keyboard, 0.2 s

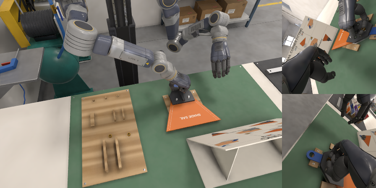R 165 683 561, 0 100 0, 100 0 9, 2, tips 17 35 106, 18 59 108, 6 45 62, -10 43 56, -22 42 51. L 335 603 596, 24 93 -29, 33 20 92, 30, tips 15 -24 125, 21 -69 126, 4 -69 125, -12 -70 122, -27 -72 109. Base. Camera 699, -3 78 62, 100 3 0

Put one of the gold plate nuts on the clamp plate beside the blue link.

R> e6 x2 thumb -1 -10 8 index -2 9 7 L> x1
